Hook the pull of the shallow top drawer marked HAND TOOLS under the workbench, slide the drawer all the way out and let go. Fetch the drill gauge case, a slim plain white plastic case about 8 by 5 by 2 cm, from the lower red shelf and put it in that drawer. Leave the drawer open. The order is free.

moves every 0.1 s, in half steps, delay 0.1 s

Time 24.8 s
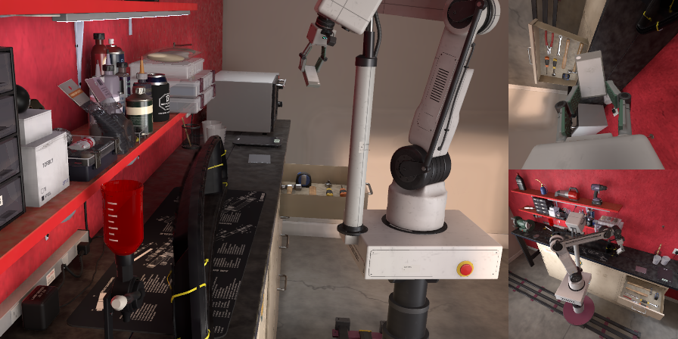C516 R551549763477592531410492457050e642498641

R518548549490524509500
R523562566487530512500
R529574579484536515500
R532580586483540517500
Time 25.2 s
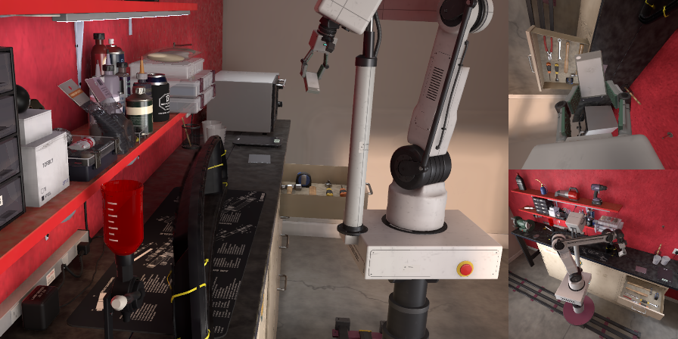C516 R554558773475593528405483472050e636497645

R534584587483542517500
R534586589483542517500
R534586589481542517500
R536586590481544517500
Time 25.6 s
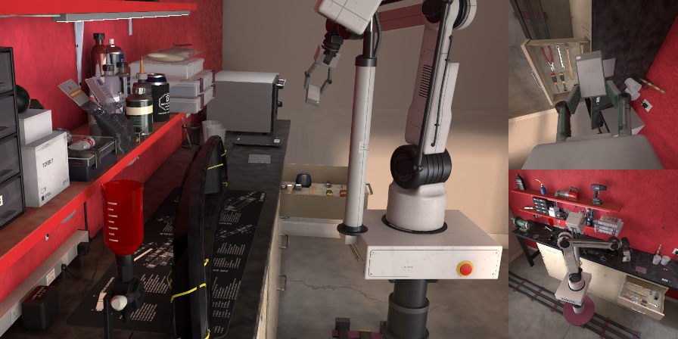C516 R559570785472593526404473494050e631495653

R534584589479544516500
R534584589480544514500
R534584589480542514500
R534586589480542514500
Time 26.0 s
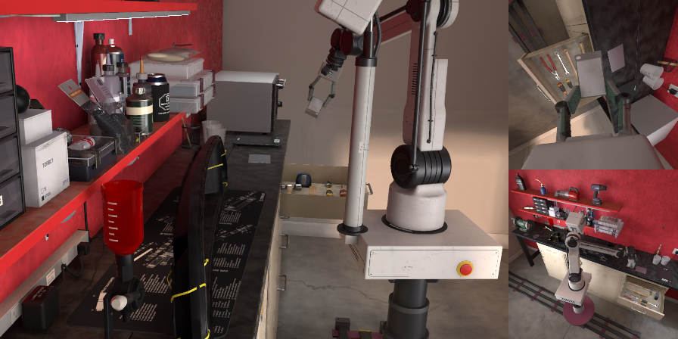C516 R565584800470593522409465522050e624495668

R536586590480542514500
R534586589478542513500
R534584589478542513500
R534584589478542513500
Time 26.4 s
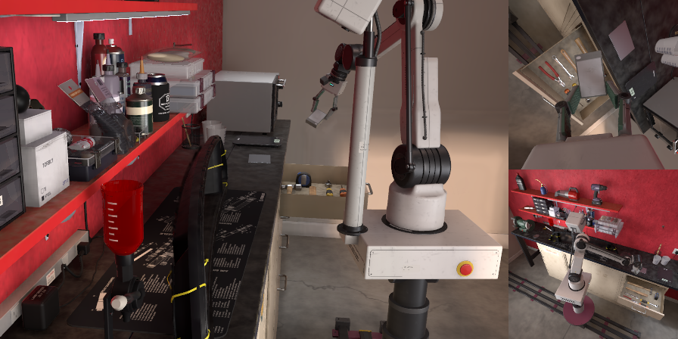C516 R570598815467593518420462547050e620498686

R534584589479542511500
R534586589479542511500
R534586589477542511500
R534584589477542511500
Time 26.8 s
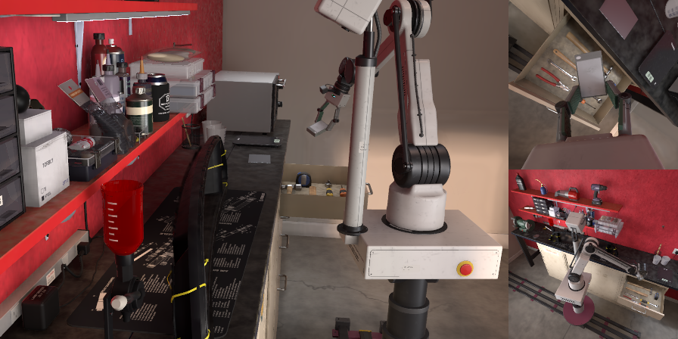C516 R576614831464592515439465571050e618506709

R534584589477542511500
R534586589477542511500
R532590588477542511500
R530594587477542511500
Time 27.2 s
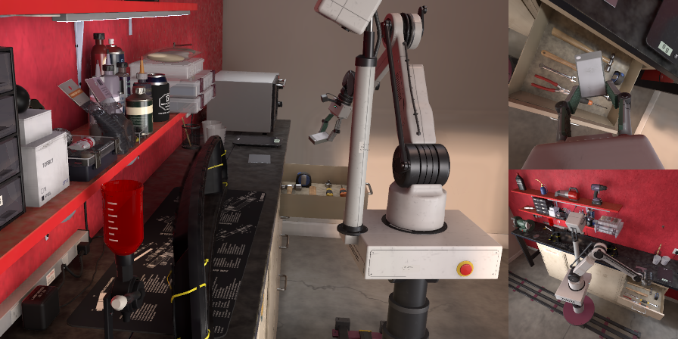C516 R581627844462592511457472586050e619514723

R526602586476542508500
R523608583476542508500
R518616579476540508500
R512620572478538507500
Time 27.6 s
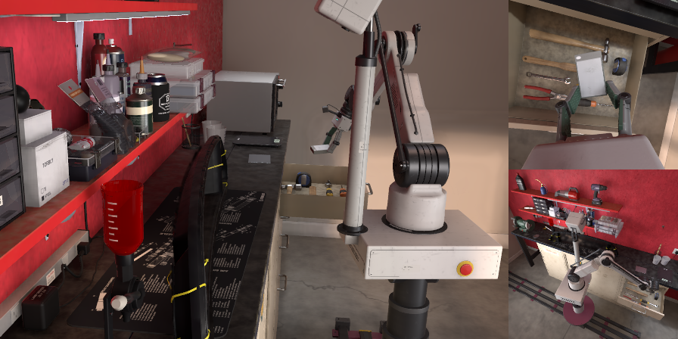C516 R585643859459591508481483597050e620528741

R506626566478536507500
R500628558481534506500
R496628547483528505500
R493622538486522503500
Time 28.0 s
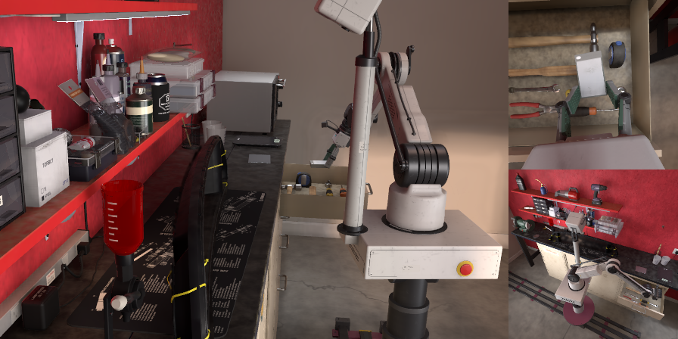C516 R586667870457590505503496600050e620551758

R487610525
R484598514496508501500
R483582505
R487568502
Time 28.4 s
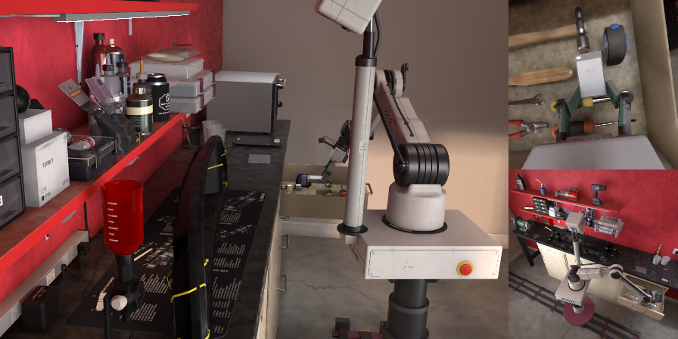C516 R584682873456590504509500600050e619562764

R491554501
R494540500
R496524501
hold
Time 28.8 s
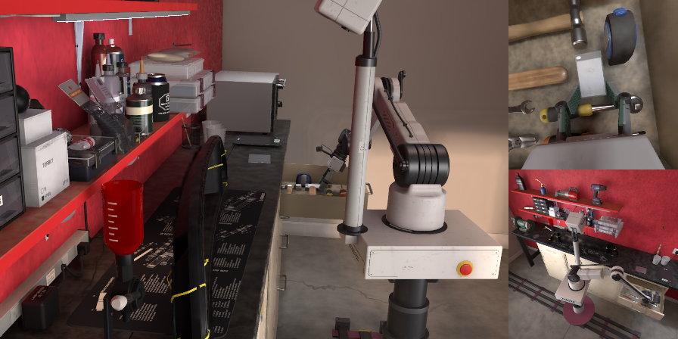C516 R582691874456590504510500600050e618569767

hold
R500502500
hold
hold
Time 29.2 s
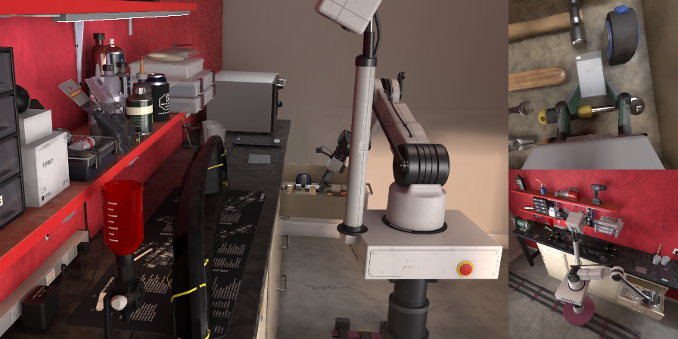C516 R582692874456590504510500600050e618570767

R500502500500500500510
R500502500500500500509
hold
hold
